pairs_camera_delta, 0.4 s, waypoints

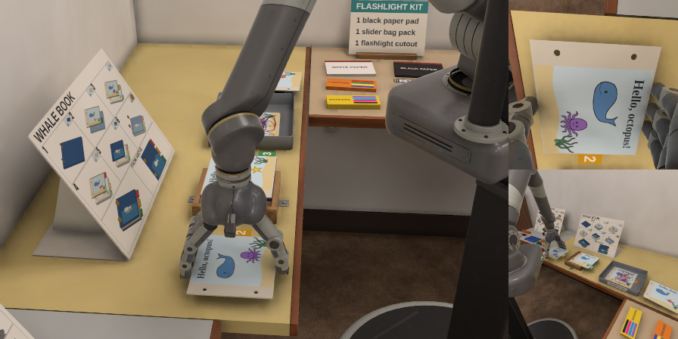R -36 167 1208, 0 85 52, -100 -5 7, 149, tips 0 -87 176, 30 85 178, 0 85 178, -30 84 178. Base. Camera 804, -1 -85 -52

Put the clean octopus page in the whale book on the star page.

position x=+0 y=+0 z=+0 grip=-17 thumb thumb_x=+0 thumb_y=+9 thumb_z=+3 index index_x=+0 index_y=-4 index_z=+2 middle middle_x=+0 middle_y=-5 middle_z=+2 ring ring_x=+0 ring_y=-5 ring_z=+2 | base forward=+0 left=+0 turn_left=+0.0
